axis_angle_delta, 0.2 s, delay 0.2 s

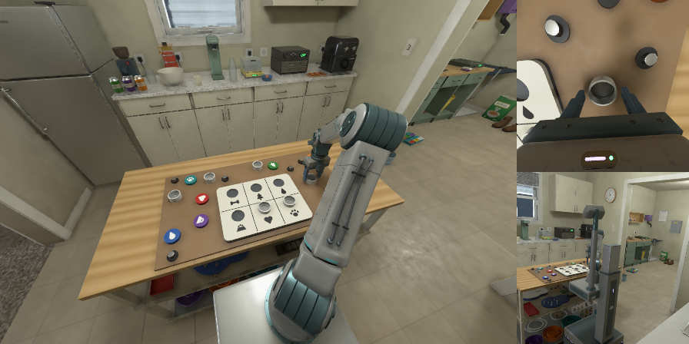R 499 -315 44, -1 1 -100, -2 -100 -1, 68. Base. Camera 2 125 650, 69 -22 -69, -30 -95 0

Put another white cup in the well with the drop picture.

position: -0.1 0.0 -0.7; rotation: -0.69 -0.71 -0.14 0.1
base: 0.0 0.0 0.0
